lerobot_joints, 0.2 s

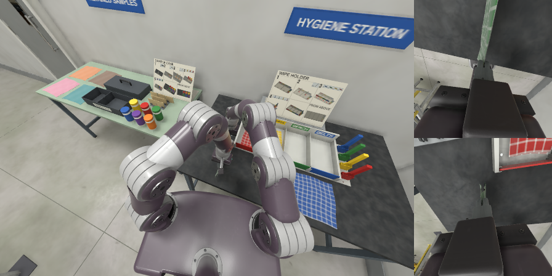R joints -17 63 -3 78 0 42 28, 542 -41 139, 0 0 -100, -18 -98 0, 2. L joints -35 21 44 94 -1 22 26, 345 -12 145, 0 0 -100, -17 -98 0, 2. Torso joints 826. Base. Camera 15 11 865, 57 9 -82, 16 -99 0
{"right_j1.pos": -17.2, "right_j2.pos": 63.2, "right_j3.pos": -2.8, "right_j4.pos": 77.9, "right_j5.pos": -0.2, "right_j6.pos": 41.7, "right_j7.pos": 27.7, "right_grip.pos": 3, "left_j1.pos": -35.5, "left_j2.pos": 21.0, "left_j3.pos": 43.7, "left_j4.pos": 93.8, "left_j5.pos": -0.9, "left_j6.pos": 21.6, "left_j7.pos": 26.3, "left_grip.pos": 3, "t1.pos": 825.5, "forward.pos": 0.0, "left.pos": 0.0, "turn_left.pos": 0.0}

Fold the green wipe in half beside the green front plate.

{"right_j1.pos": -16.3, "right_j2.pos": 60.8, "right_j3.pos": -3.3, "right_j4.pos": 78.8, "right_j5.pos": 0.0, "right_j6.pos": 44.2, "right_j7.pos": 23.7, "right_grip.pos": 0, "left_j1.pos": -37.5, "left_j2.pos": 19.5, "left_j3.pos": 41.7, "left_j4.pos": 93.7, "left_j5.pos": -0.7, "left_j6.pos": 25.2, "left_j7.pos": 30.7, "left_grip.pos": 0, "t1.pos": 825.5, "forward.pos": 0.0, "left.pos": 0.1, "turn_left.pos": 0.0}
